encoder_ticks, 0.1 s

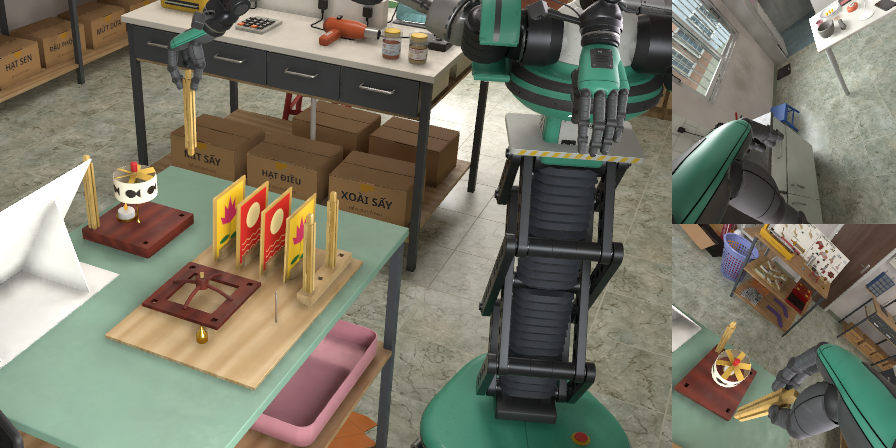R joints 64 124 -72 76 72 -72 69, 93 -840 363, 2 0 -100, -31 -95 0, 13, tips 15 31 125, 24 60 126, 7 59 126, -10 42 56, -22 42 51. L joints 117 8 -88 81 -101 89 -106, 488 -92 483, 0 0 -100, -100 0 0, 96, tips 15 12 123, 21 -106 124, 4 -106 125, -13 -107 122, -28 -104 102. Torso joints 363. Base. Camera 1836 -378 1056, -86 -7 -50, -10 99 3
2778,3454,1227,2909,2867,1230,2830,13,15,31,125,24,60,126,7,59,126,-10,42,56,-22,42,51,3379,2134,1052,2973,896,3063,838,96,15,12,123,21,-106,124,4,-106,125,-13,-107,122,-28,-104,102,363,0,0,2048

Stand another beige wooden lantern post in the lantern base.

2799,3418,1146,2831,2873,1311,2805,0,16,40,122,23,54,123,6,55,124,-10,42,57,-21,41,51,3379,2134,1052,2972,896,3063,837,96,15,12,123,21,-106,124,4,-106,125,-13,-107,122,-28,-104,102,363,0,0,2048
